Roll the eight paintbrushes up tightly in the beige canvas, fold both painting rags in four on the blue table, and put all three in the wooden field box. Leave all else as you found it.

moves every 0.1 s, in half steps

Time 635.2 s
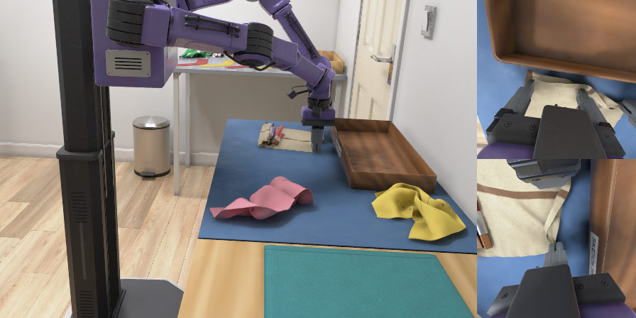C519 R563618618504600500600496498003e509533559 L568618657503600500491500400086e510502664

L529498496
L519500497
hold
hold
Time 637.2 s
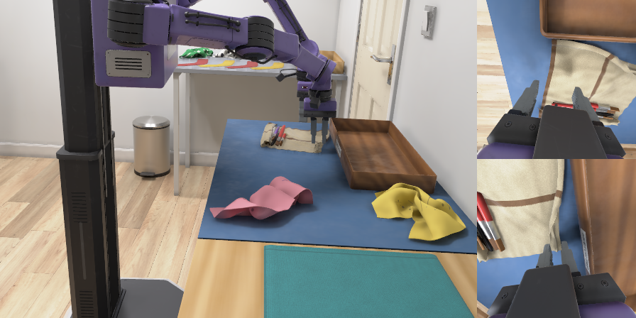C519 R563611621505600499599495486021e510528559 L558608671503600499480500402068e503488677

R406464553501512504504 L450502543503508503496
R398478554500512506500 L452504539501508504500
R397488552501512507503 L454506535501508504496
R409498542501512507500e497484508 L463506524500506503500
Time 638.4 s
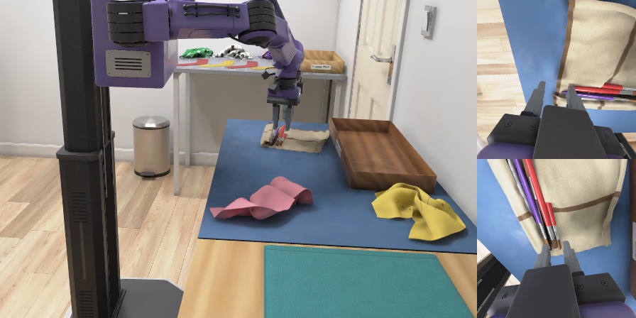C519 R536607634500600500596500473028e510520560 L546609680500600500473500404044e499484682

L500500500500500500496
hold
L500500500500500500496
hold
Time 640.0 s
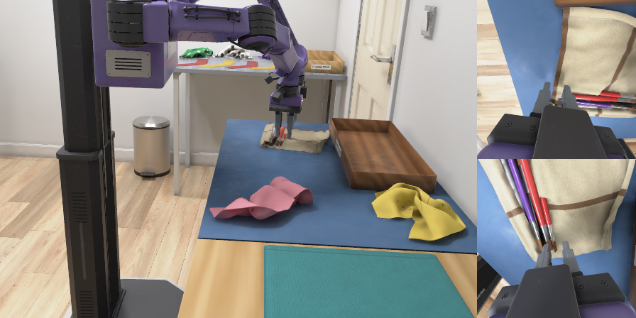C519 R538612631500600500598500479025e510524559 L549613677500600500473500404026e502488680

R502524499 L511516491
R500520500 L509518492
R500514500 L508520493
L505520496
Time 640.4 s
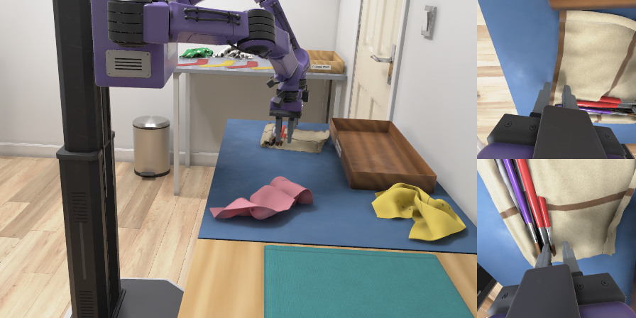C519 R539616630500600500598500480025e510526560 L551615676500600500473500404026e504491679

R500504500 L503520497
R502502499 L502514499
R504502499 L502510499500500500495
R506502498 L500506497
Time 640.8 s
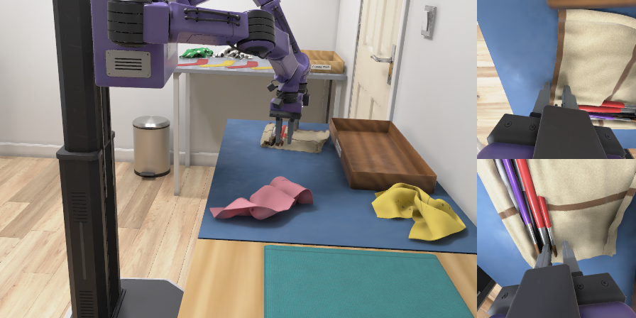C519 R539616630500600500598500480025e510526560 L551618675500600500473500404026e505493679

R509504498 L499502496500500500495
R509504498
R509506498 L499500496500500500495
R509506498 L499500496
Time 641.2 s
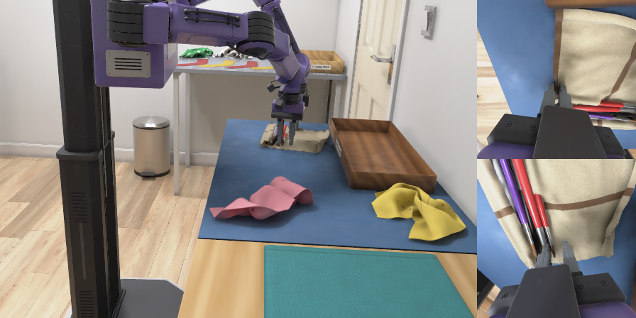C519 R540617630500600500598500480025e510527560 L551619675500600500473500404011e505494679

R507506499 L498500494500500500497
R506506498 L498500494
R504506499 L499502496500500500497
L500502497
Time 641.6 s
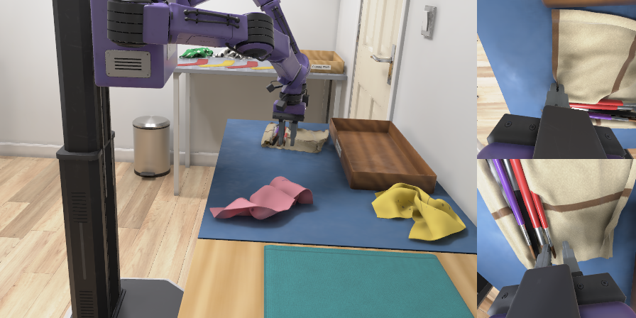C519 R541618630500600500598500480025e509528561 L551619674500600500473500404003e505493678

hold
hold
R502504499
hold
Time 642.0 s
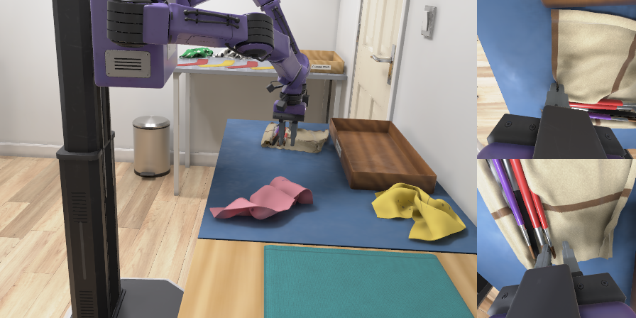C519 R541618630500600500598501480025e509528561 L551619674500600500473500404003e505493678

hold
hold
hold
hold
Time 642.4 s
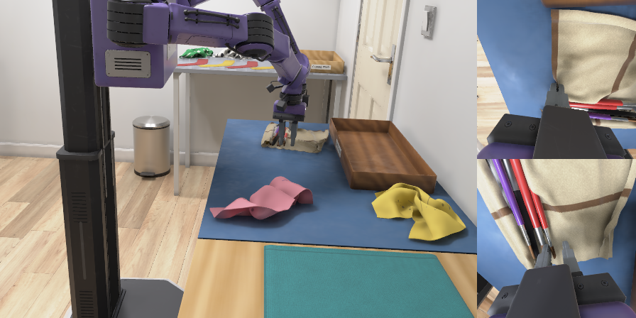C519 R541618630499600500598501480025e509528561 L551619674500600500473500404003e505493678

hold
hold
R502502499499498498500
R500500500499496498495e500508497
R497500500e500506494
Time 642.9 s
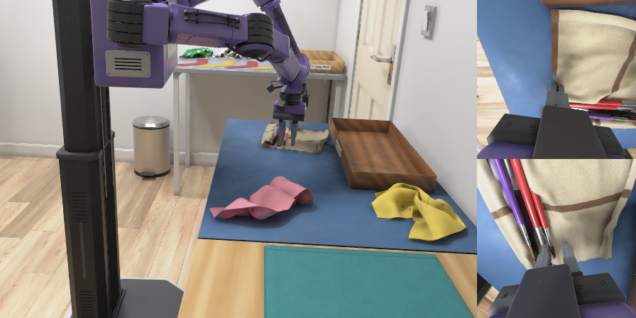C519 R541618630500600500598500481020e509528560 L551619674500600500473500404003e505493678

R493500501500496500495e502502499
R491498502500496500495e500494497
R491498502e500496497
R490500504500498500495
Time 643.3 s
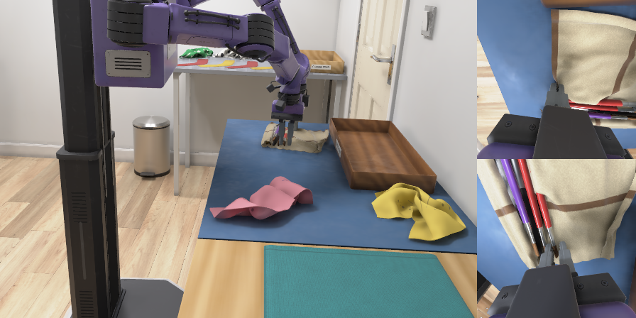C519 R540618630500600500599500483010e510528560 L551619674500600500473500404003e505493678

R491500502
R493500501500500500497
hold
R498500501500500500497
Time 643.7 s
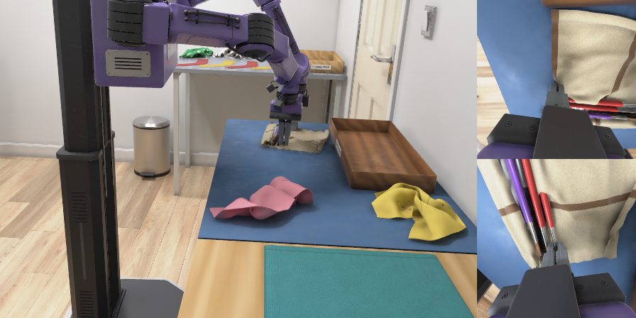C519 R539618630500600500599500483007e510528560 L551619674500600500473500404003e505493678

R500500500
hold
hold
R500500500
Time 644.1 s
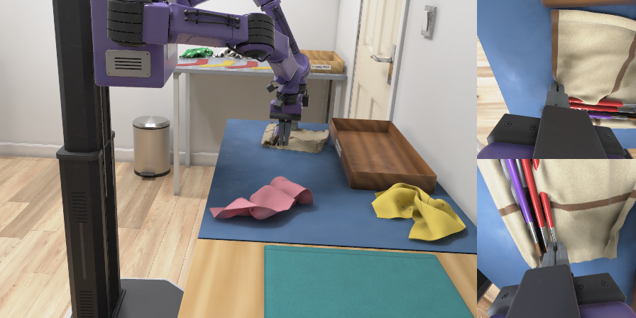C519 R539618630500600500599500483006e510528560 L551619674500600500473500404003e505493678

hold
hold
hold
R500498497
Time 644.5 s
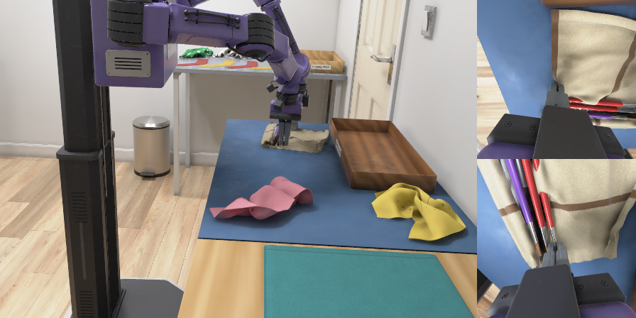C519 R539618630500600500599500483006e510528560 L551619674500600500473500404003e505493678

R499496496500498500500
R499496490
R498496489
R499498487
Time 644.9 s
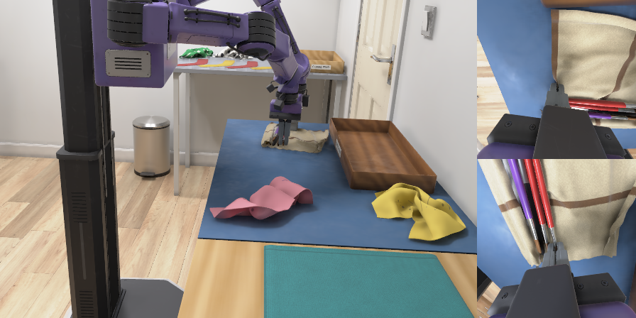C519 R538617629500600500599500484006e510527558 L551619674500600500473500404003e505493678

R499498487
R499498487
R499498487
R497498487500498500500
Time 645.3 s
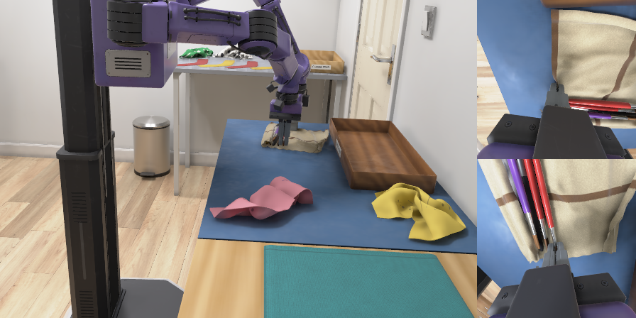C519 R538617627500600500599500484006e511526556 L551619674500600500473500404003e505493678

R498500486
R498500486
R499500487
R498500489
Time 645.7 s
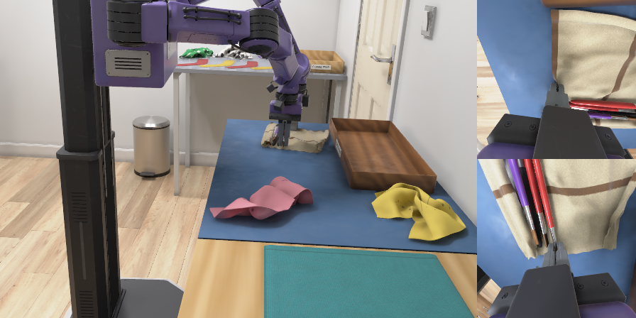C519 R538617625500600500599500485006e512525554 L551619674500600500473500404003e505493678

R499500490
hold
hold
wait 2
R500498500
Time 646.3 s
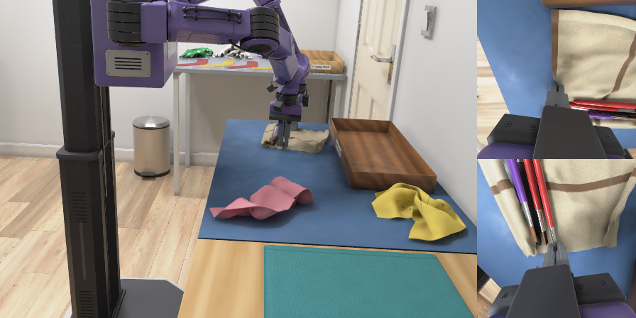C519 R538617624500600500599500485006e512524553 L551619674500600500473500404003e505493678

R500494500
R498490501
R498486504
R498486507500502500500
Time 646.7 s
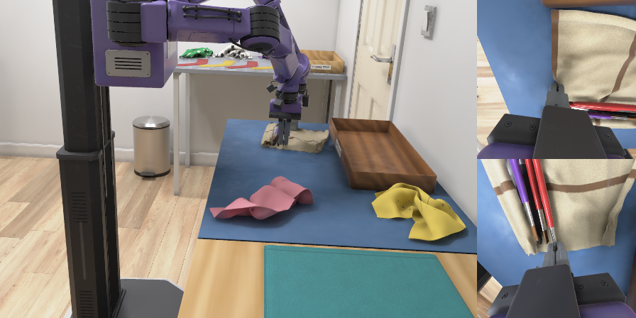C519 R538615624500600500599500485006e512523553 L551619674500600500473500404003e505493678

R496486511
R496488514
R495490515500502500500 L500500500500500500510
R496492517 L502498499500500500507
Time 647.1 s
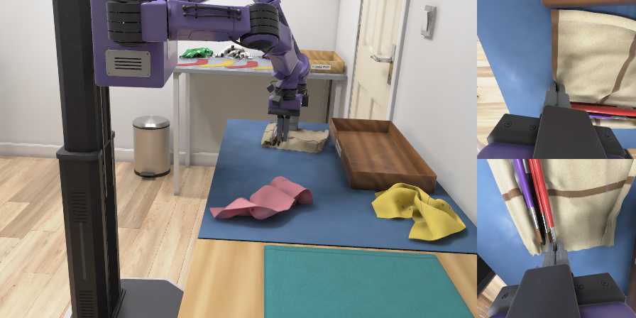C519 R537613626500600500599500483006e512522554 L551619674500600500473500404013e505493678

R494494518500502500500 L503496500
R494496518500502500500 L505496506
R493500519500504500500e496512514 L505496514
R494502518e496514514 L506498522
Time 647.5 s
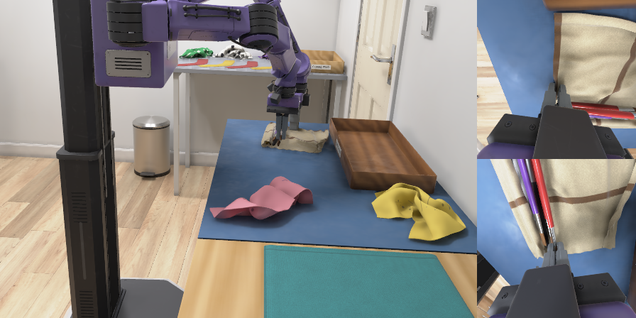C519 R536612629500600500598500482006e511522557 L552618675500600500473500404009e505493679

R494506518e495512512 L505500524
R496510514500502500500 L505500524
R495514510 L506500522
R497512505 L505496514500502500500
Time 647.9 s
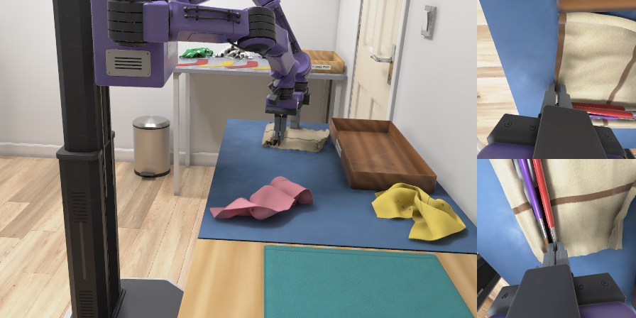C519 R535614632500600500598500481006e510524559 L553618679500600500473500404009e505494681

R498508504502502499500 L502494509500506500505
R498504501502502499504 L500490503500514500500
R500502500500502500510 L497486503500522500500
R503500500 L496482501500530500500
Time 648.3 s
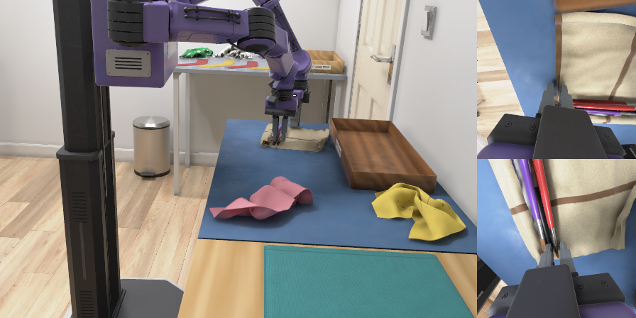C519 R535615632500600500598500480016e510525560 L553616680500600500465500406014e504493683

R506500500 L493478504500536500500
L490478504500540500500
L487478503500542500500
R500494500 L484480503500544500500
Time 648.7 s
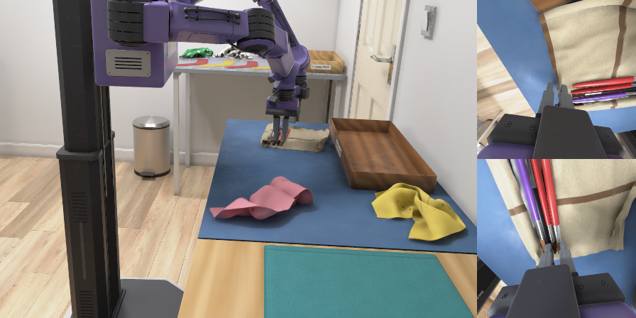C519 R536615632500600500598500480016e510525560 L551613680500600499444500417014e502490686

R500486500500498500503 L481482503500544500503
R497474503 L480484504500544500500
R495466507500498500504 L477486504500544500504
R491464511500498500500 L477486504500544500500
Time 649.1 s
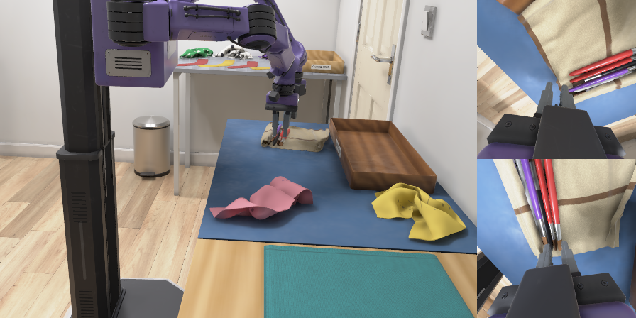C519 R536611632500600500598500481022e510523560 L548610681500600499427500432018e499488689

R486464515500496500503 L474488504500544500500
R485468519 L474490504500544500500
R482470521500496500503 L474492504500542500503e481494524
R478474524500496500500 L476494503500542500500e481496524
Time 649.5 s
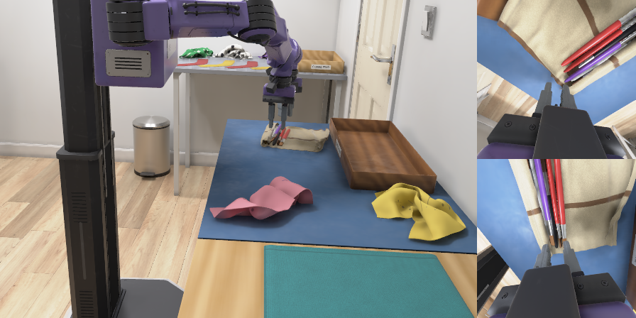C519 R533605636500600500598500483028e510519561 L543608682500600499410500456021e495486693

R476478524500496500500 L474496501501544502500e483496523
R476486518500496500500 L476498503502544499500
R479492513 L476498503500544500500
L477500501500542500500
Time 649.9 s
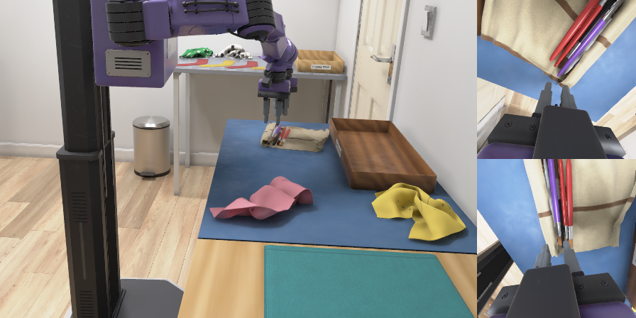C519 R529603639500600500599500485028e509517563 L539608682500600500402500480021e492485697

R494498502500498500503 L479502500500544500504
L482502500500542500500
L484504500500542500500
L489504502500536500500
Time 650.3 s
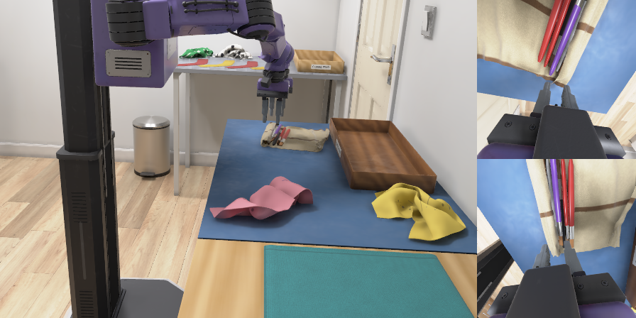C519 R529603639500600500599500485031e509517563 L536608682500600500400500505025e490485700

L490504501500530500500
L493504501500522500500
L496502498500514500500
hold
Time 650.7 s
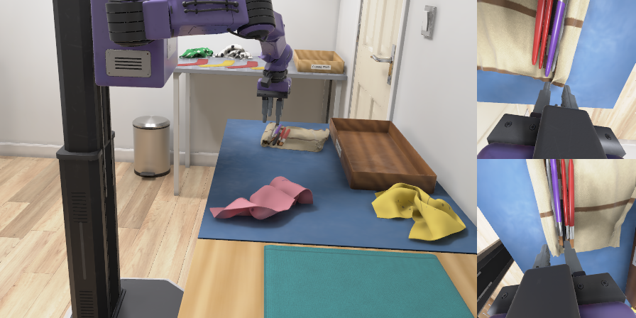C519 R529603639500600500599500485031e509517563 L535609682500600500402500518025e489486702

L500500500
hold
hold
L500500500501500502500
L500500500501500504500
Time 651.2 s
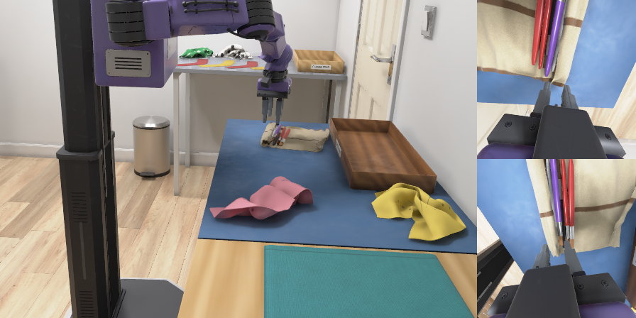C519 R529603639500600500599500485031e509517563 L535609682500600500402500518025e489486702

L500504500501500507500
L501506502501500510500
L503512503499500511500
L505516503501500513500
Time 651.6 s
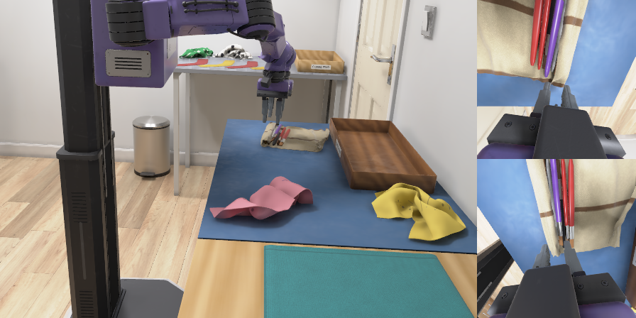C519 R529603639500600500599500485031e509517563 L535610683495600500402495518025e491489702

L507520505501500513500
L505524503501500513500
L505526503502500511500
L504528502501500510500
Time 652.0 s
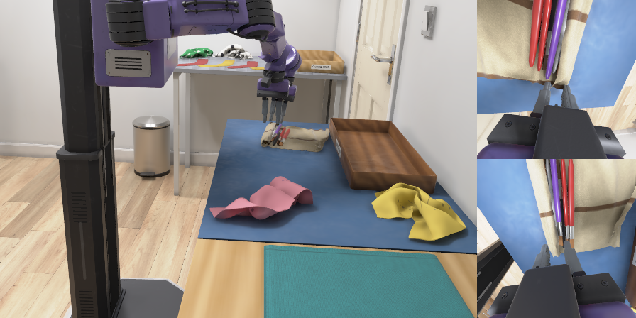C519 R529603639500600500599500485031e509517563 L536614683487599501403487518025e494494701

L503524503499500508500
L501520502500500506496
L498512501
L494506500500500500496
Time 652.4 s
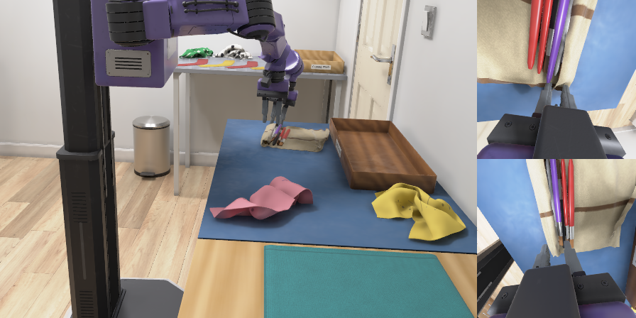C519 R529603639500600500599500485031e509517563 L536618684483599500403483518017e496497700

hold
L494500500500500497496
hold
L494502500500500497497
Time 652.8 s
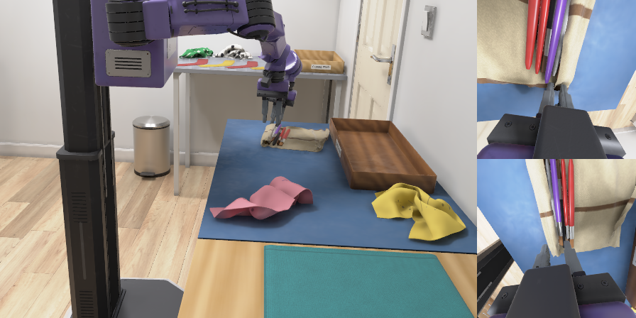C519 R529603639500600500599500485031e509517563 L536618684484599500403485518010e496497700

L497502500500500497500
L496502501500500497497
hold
L497502500500500497497
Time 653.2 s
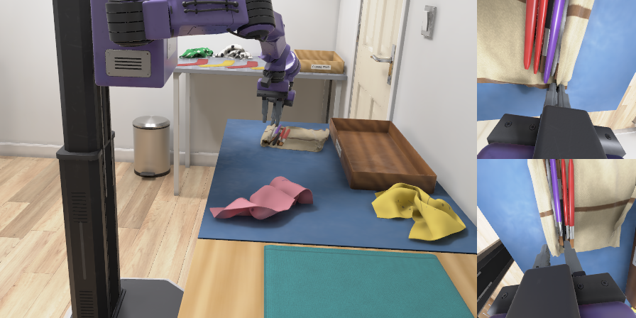C519 R528603639500600500599500485031e509517563 L535618684486599500403486518002e496496701

hold
L500502500500500500500
hold
hold
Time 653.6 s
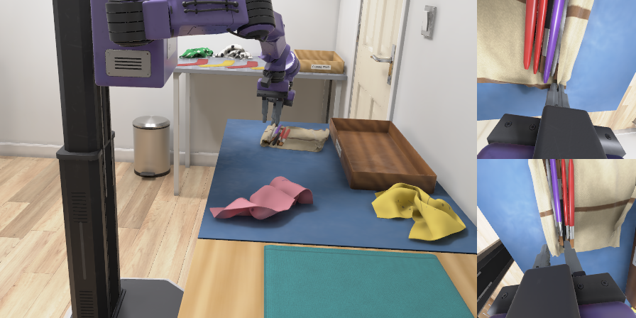C519 R528603639500600500599500485031e509517563 L535618684486599500403486518002e496496701

L500502500500500500506
hold
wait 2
L499498498
L497496500
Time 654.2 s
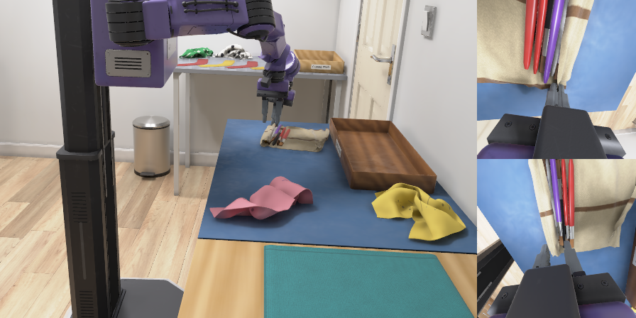C519 R528603639500600500599500485031e509517563 L535618684486599500403486518002e496496701

L494492500
L494490500
L493486498
L493486498
